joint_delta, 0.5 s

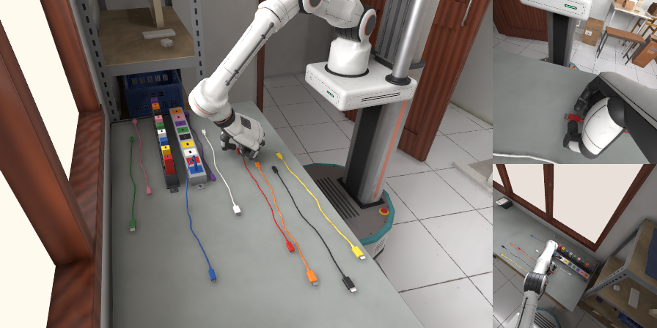R joints -25 61 64 -144 -106 76, 570 204 8, 9 -36 -93, -97 16 -16, 12, tips 24 43 155, 25 90 157, 9 62 106, -14 57 93, -31 56 85. Torso joints 566. Base. Camera 839 1086 651, -25 -76 -61, -95 32 0

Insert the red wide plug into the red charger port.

R500506494500499500499t500500500i500500500m500500499r500500500l501500499
